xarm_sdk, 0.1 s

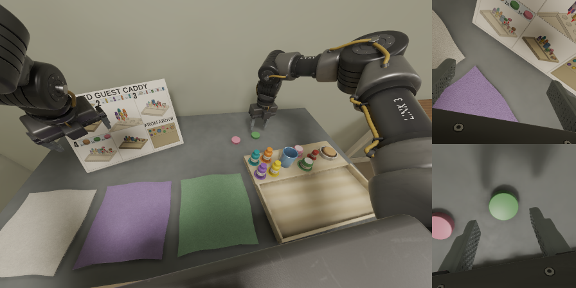R 617 -325 70, 0 0 -100, 2 -100 0, 60. L 482 285 264, 40 28 -87, 57 -82 0, 110. Base. Head -11 49. Camera 127 -15 555, 65 -13 -75, -20 -98 0
right.set_servo_cartesian([617.1, -325.3, 69.9, 179.9, -0.1, 1.2])
right.set_gripper_position(463)
left.set_servo_cartesian([481.8, 285.0, 263.9, -179.9, -29.1, 34.9])
left.set_gripper_position(850)
base.move(0.0, 0.0, 0.0)
head.move(-11.5, 48.7)

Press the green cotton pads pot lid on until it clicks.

right.set_servo_cartesian([616.5, -325.1, 50.3, 179.9, -0.1, 1.2])
left.set_servo_cartesian([482.0, 284.9, 263.8, -179.9, -29.1, 34.9])
base.move(0.1, 0.0, 0.0)
